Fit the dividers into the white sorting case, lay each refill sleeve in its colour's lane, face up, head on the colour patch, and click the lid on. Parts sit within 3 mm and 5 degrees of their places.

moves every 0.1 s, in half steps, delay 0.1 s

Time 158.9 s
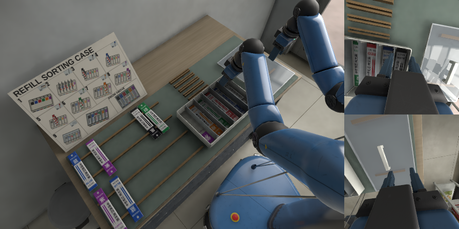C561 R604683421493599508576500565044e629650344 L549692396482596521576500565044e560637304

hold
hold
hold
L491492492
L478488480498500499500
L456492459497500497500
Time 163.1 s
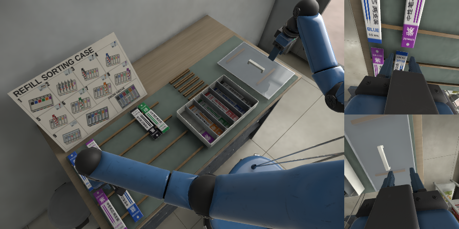C561 R604683421493599508576500565044e629650344 L439700291500600500579500562044e515637269

L500508500
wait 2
L500498500500500500460
L500498500500500500460
L500498500500500500460
L500500500
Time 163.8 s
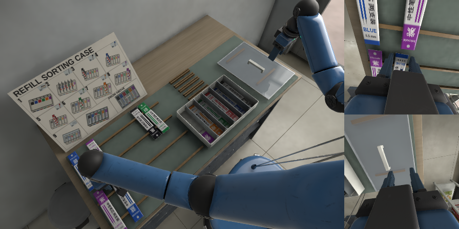C561 R604683421493599508576500565044e629650344 L439702291500600500579500562044e515637269

hold
L500500500500500500466
hold
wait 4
L502480501
L505460504
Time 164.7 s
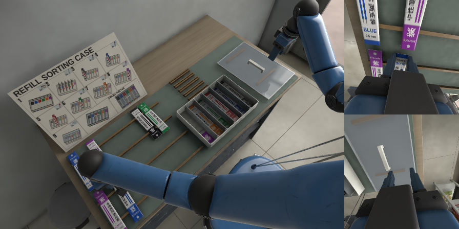C561 R604683421493599508576500565044e629650344 L439702291500600500579500562033e515638269

L518448519
L537444536
L558462558
L576486576
L584498584502498501500
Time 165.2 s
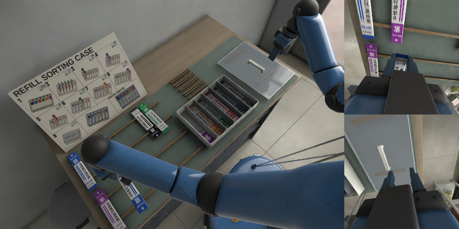C561 R604683421493599508576500565044e629650344 L449690301500600500579501562033e524641272

L584500584
L584500582
L584500582
L584502582503498499500
L582502583
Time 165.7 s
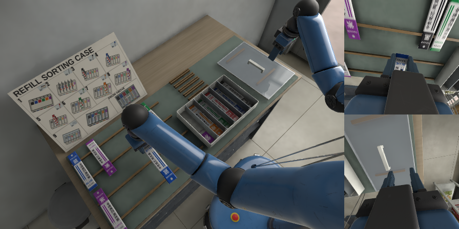C561 R604683421493599508576500565044e629650344 L472690324499600500578501563033e536645276

L584502584
L584500584
L584500584502498501500
L584500584
L584500584
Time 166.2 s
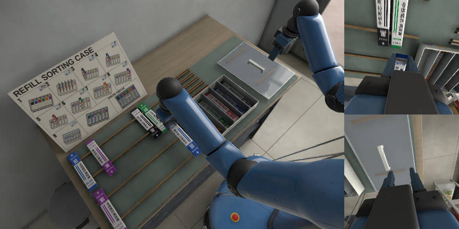C561 R604683421493599508576500565044e629650344 L495690347498600501577501564033e542644283

L584500584
L582500583503498499500
L582500583
L584500584
L584500584502498501500
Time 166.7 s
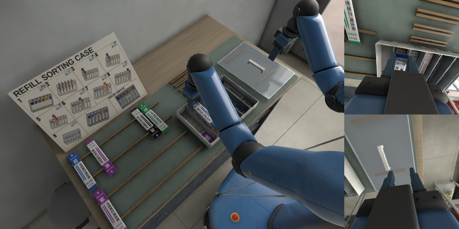C561 R604683421493599508576500565044e629650344 L518690371498600502576500565033e547640296

L579498580
L573498573
L555500554
L533500534
L515498515
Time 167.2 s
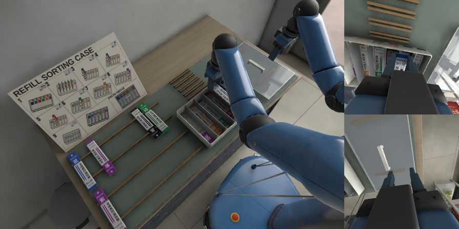C561 R604683421493599508576500565044e629650344 L537690389497600502576501565033e552632309

hold
L498500499502500501500
L498500499
hold
hold
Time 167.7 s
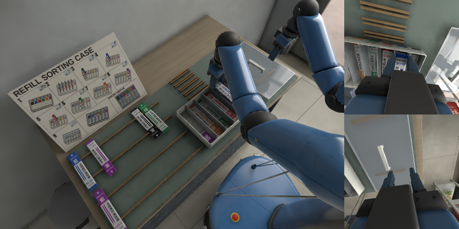C561 R604683421493599508576500565044e629650344 L538690390497600503576500565033e552632309

hold
L504502495508500506500
L508504492516500513500
L509504489521500518500
L508502491521500518500
L505506493514500513500
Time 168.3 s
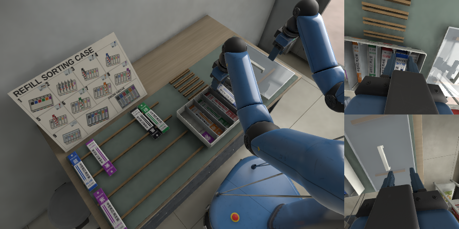C561 R604683421493599507576500565044e629650344 L540691389487598515576500565033e556639299

L502508496
hold
L500502500500500500515
L500500500500500500511
hold
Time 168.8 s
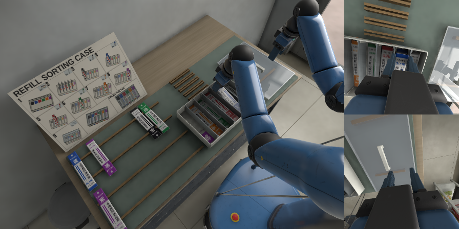C561 R604683421493600507576500565044e629650344 L540692388483597519576500565033e557640297

hold
hold
hold
hold
hold
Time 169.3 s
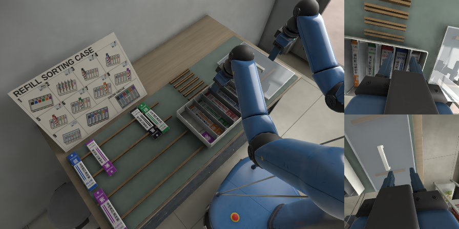C561 R604683421493599508576500565044e629650344 L540692388483597519576500565046e557640297

hold
hold
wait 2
L495490496
L486480487
L463486469
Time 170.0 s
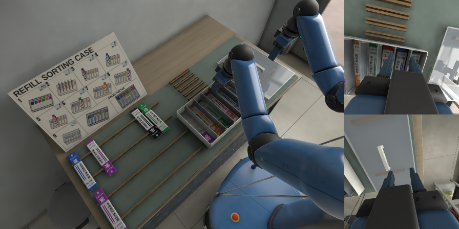C561 R604683421493599507576500565044e629650344 L539690387483597519576500565044e556641296

L438496452
L419502435
L408502426502498501500
L404502424
L404502424499500502500
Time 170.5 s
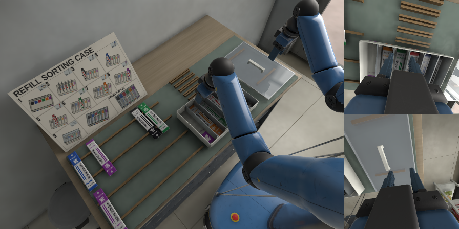C561 R604683421493599508576500565044e629650344 L517690369483596520575499566044e551646282

L405502422
L406502425
L406502425
L404502424
L404500424
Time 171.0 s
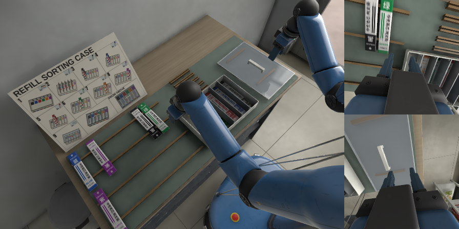C561 R604683421493599507576500565044e629650344 L490691348483596520575499566044e547648273

L404500424499498502500
L404502424
L406502425
L406500425
L404502424
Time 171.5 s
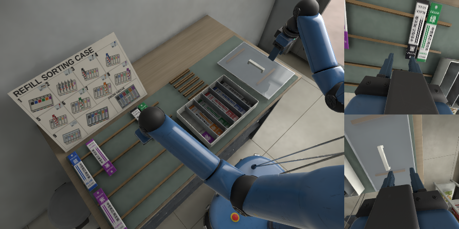C561 R604683421493599508576500565044e629650344 L464691327483596520575500566044e539647270

L404502424501498503500
L404500424
L410500426
L416500431
L437500449
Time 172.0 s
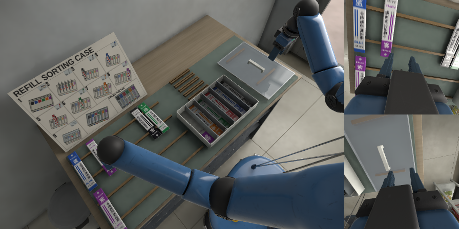C561 R604683421493599508576500565044e629650344 L438692306482596521575500567044e524642268

L459500469
L482500486
hold
hold
L500498500500500500500
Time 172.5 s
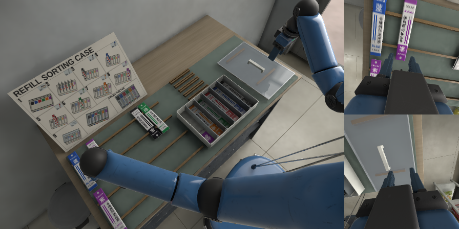C561 R604683421493599508576500565044e629650344 L433692302482596520575500567044e520640267

hold
L500500500
hold
hold
hold
L501514498
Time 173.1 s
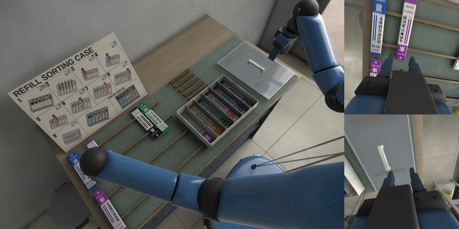C561 R604683421493599508576500565044e629650344 L433692302482596521575500567044e520640267

L501530498
L501540498
L501540498
L501530498
L500518500
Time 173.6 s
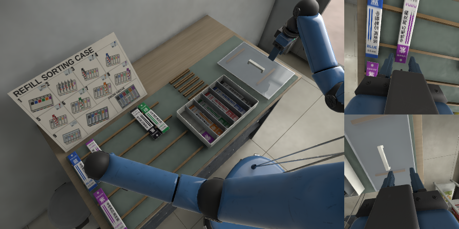C561 R604683421493599508576500565044e629650344 L433701302482596521575500567044e521641267

hold
L500500500
L500500500500500500460
L500500500500500500460
L500498500500500500460
hold
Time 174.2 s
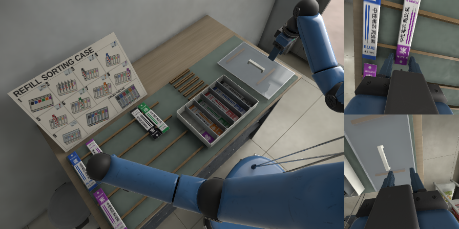C561 R604683421493599508576500565044e629650344 L433702302482596521575500567039e520640267

L500500500500500500466
hold
hold
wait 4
L503482499
L506462501
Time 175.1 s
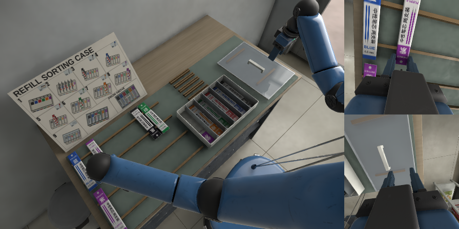C561 R604683421493599508576500565044e629650344 L433701302482596521575500567033e521641267

L523446508
L546442515
L577462522
L600486530499502497500
L611498535
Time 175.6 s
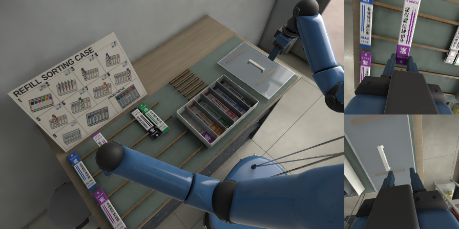C561 R604683421493599508576500565044e629650344 L449690306482596520575500566033e533646266

L613500536
L614502534
L612502533499500497500
L611502535
L613502536
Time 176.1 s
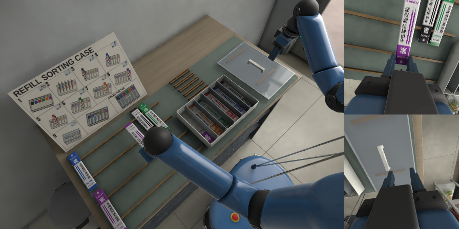C561 R604683421493599508576500565044e629650344 L480690316482597519575500566033e554650260

L613504536499502497500
L611502535
L612502533
L612502533
L608502533499500497500
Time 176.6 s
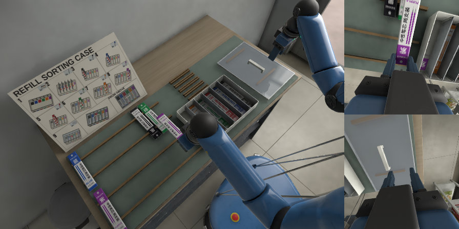C561 R604683421493599508576500565044e629650344 L511690325483597518575501566033e564650250

L598502531
L573502523
L546502513501502498500
L523502508
L507500503
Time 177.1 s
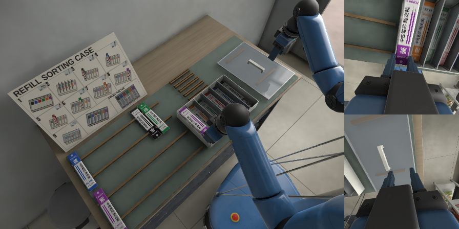C561 R604683421493599508576500565044e629650344 L528690330484597518576500566033e564650246

hold
hold
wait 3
L498502504491500492500
L495506507483500484500
L492506508477500482500
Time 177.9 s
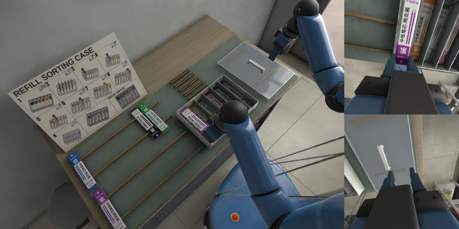C561 R604683421493599508576500565044e629650344 L527691331490599512576500565033e562650252

L492506508477500482500
L496506505484500487500
L499508502
L500504500498500499500
L500500500500500500515
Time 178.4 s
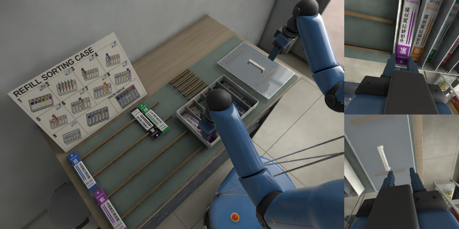C561 R604683421493599508576500565044e629650344 L526693332500600500576500565033e558650261

L500500500500500500511
hold
hold
hold
hold
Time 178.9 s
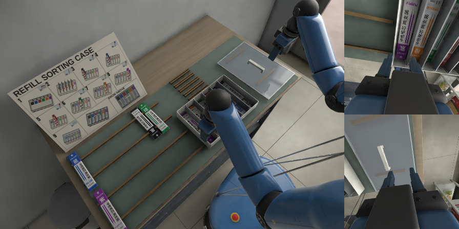C561 R604683421493599507576500565044e629650344 L526693333500600500576500565044e558650261

hold
hold
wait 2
L496488498500496500500
L490480493500490500500
L471486486502476501500
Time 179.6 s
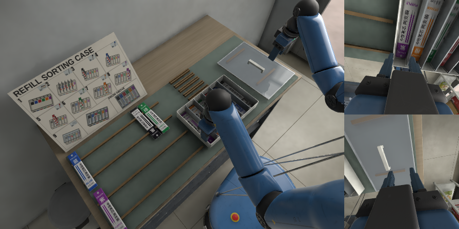C561 R604683421493599508576500565044e629650344 L526691332500600500574500567044e558650261

L453496478502460501500
L432500466501440503500
L415500459502426505500
L407502453502420505500
L403502452500416504500
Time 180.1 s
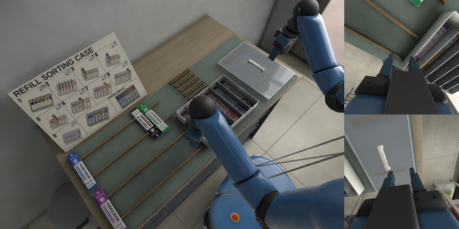C561 R604683421493599508576500565044e629650344 L508690324498600501531500595044e556650261

L401502451499414506500
L401500451498416506500
L404500450498416506500
L404500450497416507500
L404502450496416505500
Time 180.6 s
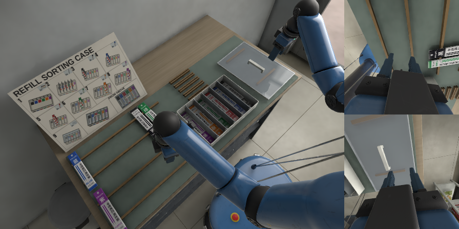C561 R604683421493599508576500565044e629650344 L482691310494600497452500588044e546649266

L404502450496414505500
L404500450494414504500
L404500450494416504500
L404500450495416502500
L406500451495416502500
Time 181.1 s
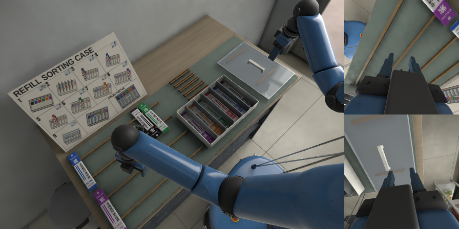C561 R604683421493599508576500565044e629650344 L455692296498599488403501525044e526642270

L408500452495416502500
L409500452496418500500
L420498459496426500500
L432498466496438500500
L453500478497458501500
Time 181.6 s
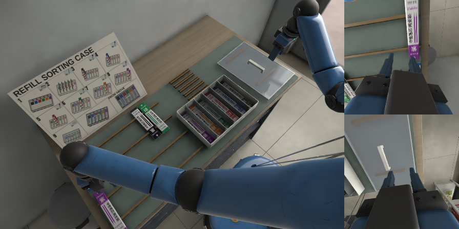C561 R604683421493599508576500565044e629650344 L431692283509599486413501451044e501627271

L471498487499474502500
L488498493500488500500
hold
hold
hold
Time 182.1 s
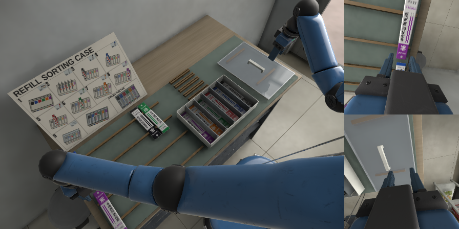C561 R604683421493599508576500565044e629650344 L426692281511598487423500437044e496622270

hold
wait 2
L498514499
L498530499500498500500
L499538497
L501540498
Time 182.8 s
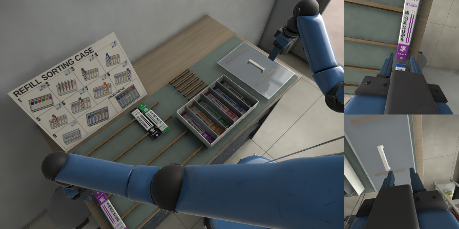C561 R604683421493599508576500565044e629650344 L425697280512598487423501436044e494620271

L500530500
L500516500
L500506500
L500502500
hold
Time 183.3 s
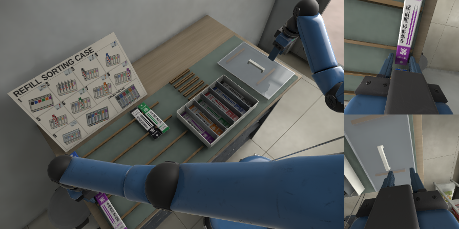C561 R604683421493599508576500565044e629650344 L425702280511598487423500436044e492618271

L500500500500500500460
L500498500500500500460
L500498500500500500460
hold
L500500500500500500465
hold
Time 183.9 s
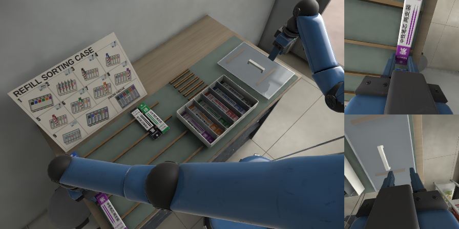C561 R604683421493599508576500565044e629650344 L425702280511598487423500436033e492618271

hold
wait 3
L500478500
L504458502499504502500
L518446508500516500500
L539444517500532500500
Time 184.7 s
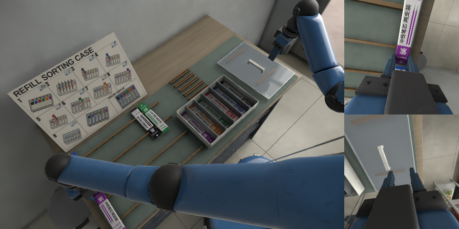C561 R604683421493600508576500565044e629650344 L426696281510599487421500439033e498624271

L562464527500552500500
L582490537499570497500
L592500544499582497500
L598502546501586498500
L601502548501588498500
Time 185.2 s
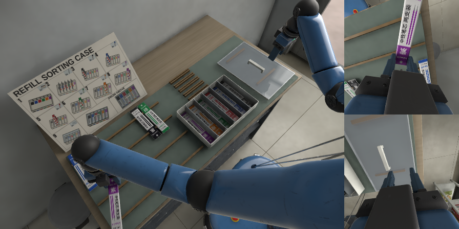C561 R604683421493600507576500565044e629650344 L445690290500599483400499494033e522641271

L601502548501588498500
L599502547501588498500
L599502549501588498500
L600502550501588498500
L600504550501588498500
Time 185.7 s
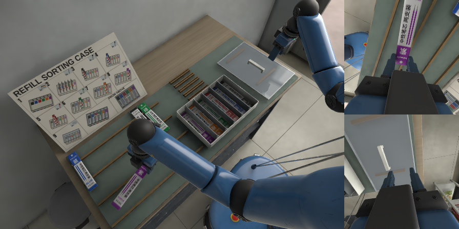C561 R604683421493599508576500565044e629650344 L473690304488599489429500570033e546649266

L600504550502588496500
L602502551502588496500
L602502551501590498500
L602502551499590497500
L603502553499588497500
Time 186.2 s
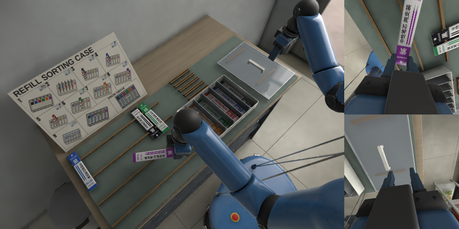C561 R604683421493599508576500565044e629650344 L503690319485599501513501599033e560650256

L602502551502586496500
L592502544502578496500
L577502538499566497500
L555500528501548498500
L536500518501530498500
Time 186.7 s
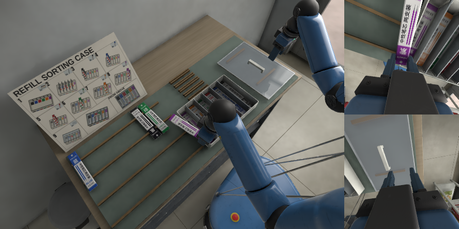C561 R604683421493599508576500565044e629650344 L525690329490599509569501573033e562650252

L518502508501514498500
L506500502500504500500
L500500500
hold
hold
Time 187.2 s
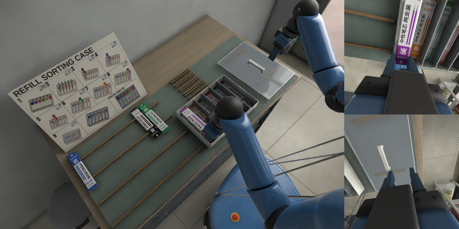C561 R604683421493599508576500565044e629650344 L528690331491599510575500566033e561650252

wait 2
L497500501492500492500
L496504505484500487500
L495506507479500482500
L495506507479502482500
L496506505486500487500
